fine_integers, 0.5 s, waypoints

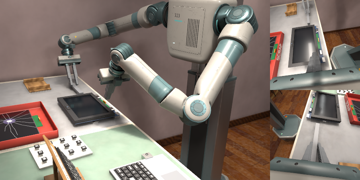R 437 -535 23, 11 54 -84, 98 -19 0, 22. L 497 -112 90, -11 -54 -84, -98 20 0, 0. Base. Camera 1152 838 531, -61 -71 -34, -76 64 3
43689,-53453,2318,-20869,-17261,-6241,2154,49660,-11241,8969,16764,-20512,4983,0,0,0,0

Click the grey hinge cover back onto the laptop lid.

43675,-46225,7771,-20870,-17207,-6185,0,49665,-11193,8993,16763,-20516,4993,11,-7,8,1
